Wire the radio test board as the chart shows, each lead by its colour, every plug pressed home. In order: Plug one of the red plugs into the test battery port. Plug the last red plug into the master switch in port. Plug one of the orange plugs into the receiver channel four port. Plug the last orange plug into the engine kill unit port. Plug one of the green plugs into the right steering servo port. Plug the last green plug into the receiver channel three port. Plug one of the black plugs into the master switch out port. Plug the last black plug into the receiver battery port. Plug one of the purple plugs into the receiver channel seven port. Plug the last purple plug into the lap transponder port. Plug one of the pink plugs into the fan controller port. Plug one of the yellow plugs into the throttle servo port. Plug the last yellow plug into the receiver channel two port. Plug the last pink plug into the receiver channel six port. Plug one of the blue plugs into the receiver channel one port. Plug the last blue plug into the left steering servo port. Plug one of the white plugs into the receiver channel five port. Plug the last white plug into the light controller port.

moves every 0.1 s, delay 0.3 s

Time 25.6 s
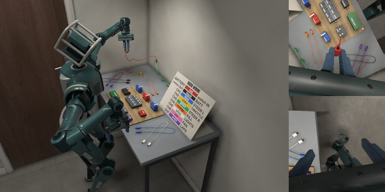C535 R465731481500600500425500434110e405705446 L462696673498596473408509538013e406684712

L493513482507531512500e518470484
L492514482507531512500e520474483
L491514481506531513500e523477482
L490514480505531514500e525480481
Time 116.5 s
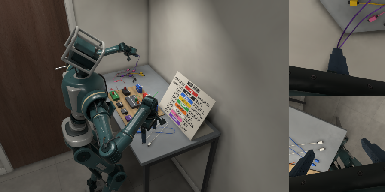C535 R507731484500600500453500412110e463705430 L478733739551563559414531541000e381712683

hold
hold
hold
hold
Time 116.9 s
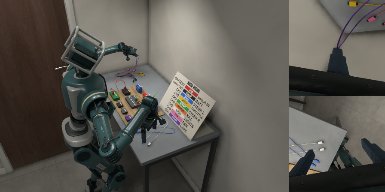C535 R507731484500600500453500412110e463705430 L478733738551563559414531541000e380712682

hold
hold
hold
hold
hold
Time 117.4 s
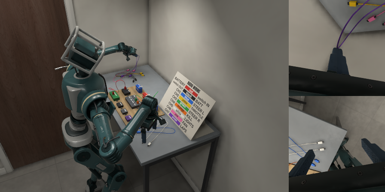C535 R507731484500600500453500412110e463705430 L478733738551563559414531541000e380712682

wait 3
L503494501500500499500
L508486502501501498500
L517474505501503498500
L524463507502504497500
L531456507502505495500
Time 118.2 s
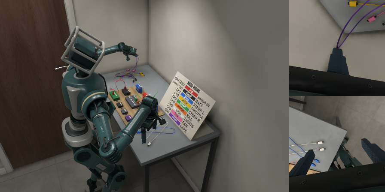C535 R507731484500600500453500412110e463705430 L479731739552562559415532542000e381712683

L534454506502505495500
L535454505503505495500
L535456504503505495500
L530464502502504496500
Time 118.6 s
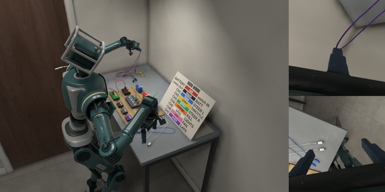C535 R507731484500600500453500412110e463705430 L490715742559558557419535548000e395709683

L523474501502503497500
L514485500
L507492500501501499500
L503497500
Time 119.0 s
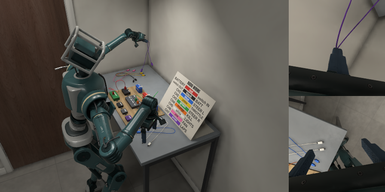C535 R507731484500600500453500412110e463705430 L503698743566553554425538554000e410703680

hold
hold
hold
hold
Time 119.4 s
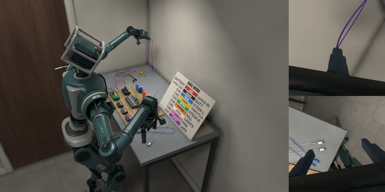C535 R507731484500600500453500412110e463705430 L506695743567551554426538556000e412702680

hold
hold
hold
hold
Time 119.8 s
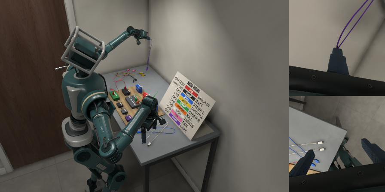C535 R507731484500600500453500412110e463705430 L506695743567551554426538556000e412702680

hold
hold
hold
hold
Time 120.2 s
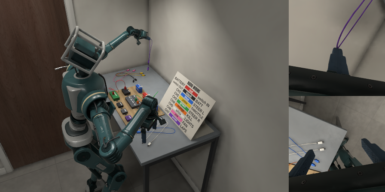C535 R507731484500600500453500412110e463705430 L506695743567551554426538556000e412702680

hold
hold
hold
hold
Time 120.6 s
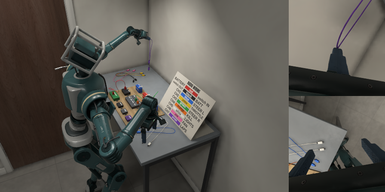C535 R507731484500600500453500412110e463705430 L506695743567551554426538556000e412702680

hold
hold
hold
hold
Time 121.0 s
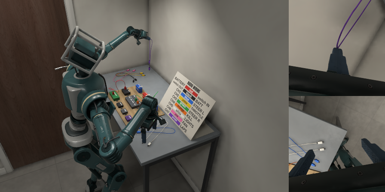C535 R507731484500600500453500412110e463705430 L506695743567551554426538556000e412702680

hold
hold
hold
hold
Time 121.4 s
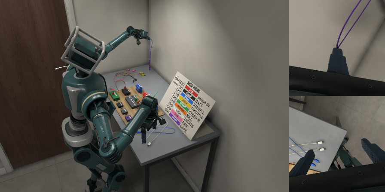C535 R507731484500600500453500412110e463705430 L506695743567551554426538556000e412702680

hold
hold
hold
hold
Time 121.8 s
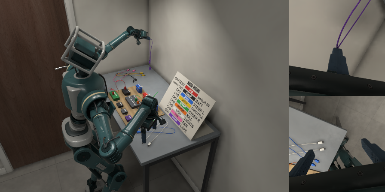C535 R507731484500600500453500412110e463705430 L506695743567551554426538556000e412702680

L501500498
L502500496
L505500491499500500500
L507500487498500499500
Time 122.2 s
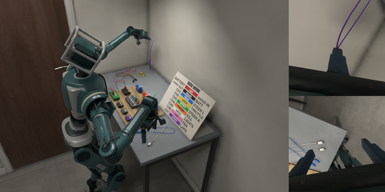C535 R507731484500600500453500412110e463705430 L506695743567551554426538556000e412702680

L510500481498501499500
L512501477498501499500
L515501471497501499500
L517501467497501499500
